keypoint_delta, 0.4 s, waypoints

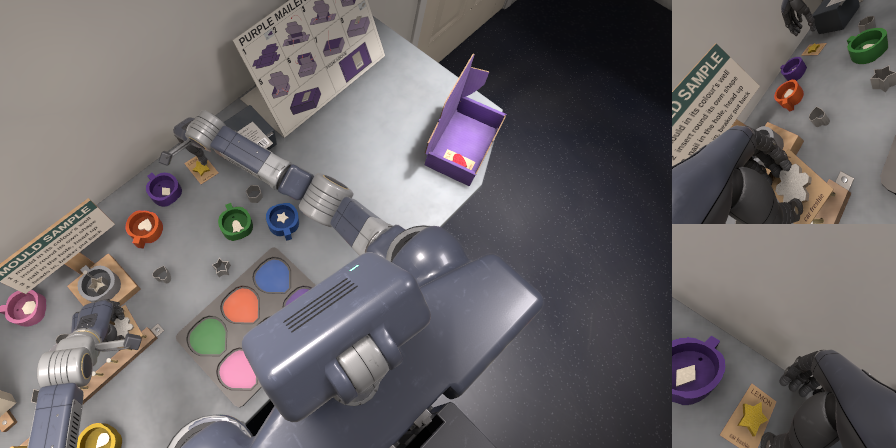R -361 1101 684, 0 100 0, -66 0 75, 58, tips 15 11 125, 21 84 125, 4 85 125, -12 84 121, -28 87 110. L -467 1071 224, 0 100 1, 25 1 -97, 32, tips 15 -21 124, 21 -68 125, 4 -69 125, -13 -63 121, -27 -65 109. Base. Camera 1183, 0 92 40, 100 -1 0

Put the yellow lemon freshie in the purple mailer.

R499565497502501499495500504t500499500i501500500m500500500r500500500l500500500 L500500500497499514504500485t501489498i499507499m501503499r500500500l500500500
